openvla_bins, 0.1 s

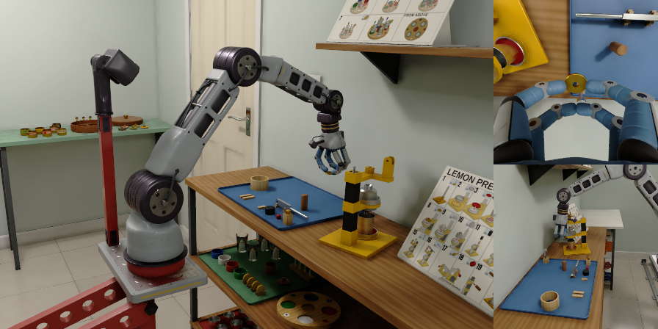R 302 26 1662, 14 94 32, -54 -20 82, 25, tips 19 -20 131, 18 21 131, -18 7 130, -18 -6 130. Base. Camera 1449, 1 -96 -26

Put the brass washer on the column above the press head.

130 123 107 127 129 127 21 128 128 128 128 128 128 128 128 128 128 128 128 128 128 128
